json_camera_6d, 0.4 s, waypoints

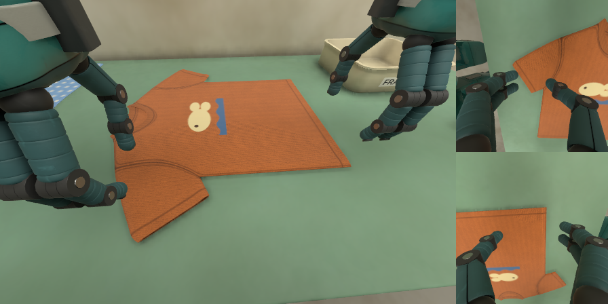R 185 -67 237, 0 66 75, 7 75 -66, 93, tips 0 -58 146, 12 52 147, -12 52 147. L -117 9 169, 0 66 75, -7 -75 66, 44, tips 0 31 145, 12 -30 146, -12 -30 146. Base. Head 0 49. Camera 235, 0 -66 -75
{"right": {"position": [0.185, -0.067, 0.237], "rotation": [0.997, -0.056, 0.043, 0.071, 0.748, -0.660], "gripper": 0.093, "thumb": [0.000, -0.058, 0.146], "index": [0.012, 0.052, 0.147], "middle": [-0.012, 0.052, 0.147]}, "left": {"position": [-0.117, 0.009, 0.169], "rotation": [-0.998, 0.052, -0.047, -0.070, -0.747, 0.661], "gripper": 0.044, "thumb": [0.000, 0.031, 0.145], "index": [0.012, -0.030, 0.146], "middle": [-0.012, -0.030, 0.146]}, "base": [0.000, 0.000, 0.000], "head": [0.001, 0.851]}

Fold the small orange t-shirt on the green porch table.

{"right": {"position": [0.182, -0.042, 0.265], "rotation": [0.997, -0.056, 0.044, 0.071, 0.750, -0.657], "gripper": 0.063, "thumb": [0.000, -0.045, 0.146], "index": [0.012, 0.033, 0.147], "middle": [-0.012, 0.033, 0.147]}, "left": {"position": [-0.118, 0.035, 0.197], "rotation": [-0.998, 0.052, -0.047, -0.070, -0.748, 0.660], "gripper": 0.041, "thumb": [0.000, 0.030, 0.145], "index": [0.012, -0.028, 0.146], "middle": [-0.012, -0.028, 0.146]}, "base": [0.000, 0.000, 0.000], "head": [0.000, 0.851]}
